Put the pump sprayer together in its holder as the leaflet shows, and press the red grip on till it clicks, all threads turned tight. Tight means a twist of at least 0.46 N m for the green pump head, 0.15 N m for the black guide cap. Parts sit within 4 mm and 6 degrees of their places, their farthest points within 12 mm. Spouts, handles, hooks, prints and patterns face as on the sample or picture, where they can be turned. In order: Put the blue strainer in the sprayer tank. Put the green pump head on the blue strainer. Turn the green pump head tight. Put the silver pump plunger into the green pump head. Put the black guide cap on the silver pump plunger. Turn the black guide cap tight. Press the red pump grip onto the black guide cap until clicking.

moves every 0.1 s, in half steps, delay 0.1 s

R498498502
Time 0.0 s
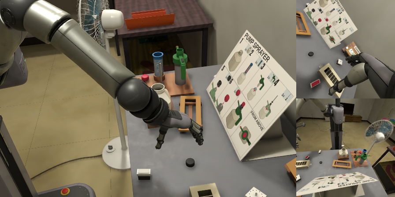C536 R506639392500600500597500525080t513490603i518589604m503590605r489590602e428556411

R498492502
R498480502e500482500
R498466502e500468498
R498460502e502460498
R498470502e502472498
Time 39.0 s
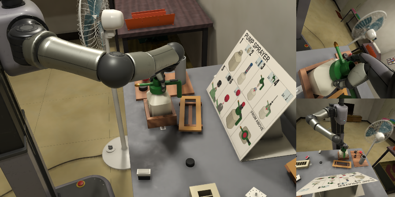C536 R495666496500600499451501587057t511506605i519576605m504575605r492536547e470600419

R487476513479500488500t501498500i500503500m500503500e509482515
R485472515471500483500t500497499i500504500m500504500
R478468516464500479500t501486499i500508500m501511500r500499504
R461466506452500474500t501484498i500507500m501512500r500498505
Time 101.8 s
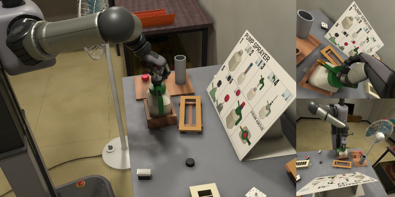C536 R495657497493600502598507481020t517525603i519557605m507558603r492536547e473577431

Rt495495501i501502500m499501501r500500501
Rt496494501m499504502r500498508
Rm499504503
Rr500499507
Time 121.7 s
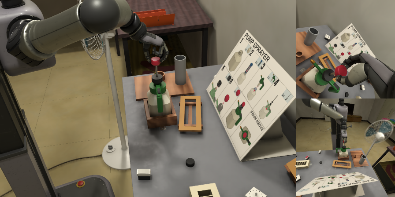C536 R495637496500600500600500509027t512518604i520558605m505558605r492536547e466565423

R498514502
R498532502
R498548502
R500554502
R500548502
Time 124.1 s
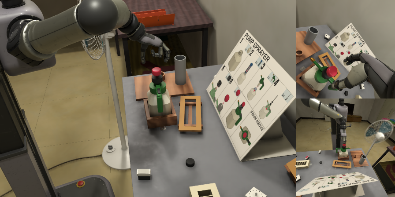C536 R493635493500600500600500509065t513500605i520578605m505579606r492534554e464565419

R467458463
R480476480
hold
hold
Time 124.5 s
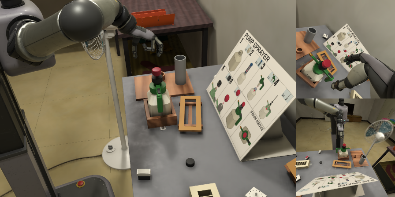C536 R487627486500600500600500509066t513500605i520578605m506579606r492534555e458564410

R500500502
hold
hold
hold
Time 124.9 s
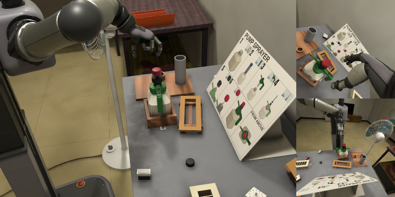C536 R487626486500600500600500509066t513500605i520578605m506579606r492534555e457564410

hold
hold
hold
hold
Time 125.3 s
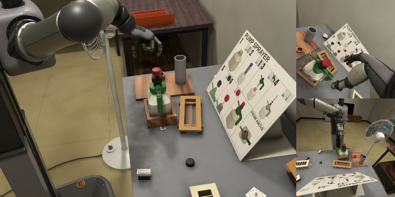C536 R487626486500600500600500509066t513500605i520578605m506579606r492534555e457564410

hold
hold
hold
hold
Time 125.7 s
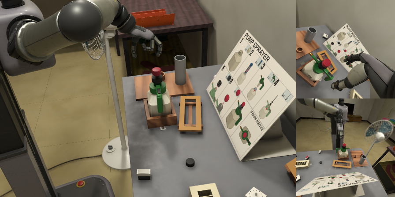C536 R487626486500600500600500509066t513500605i520578605m506579606r492534555e457564410

done
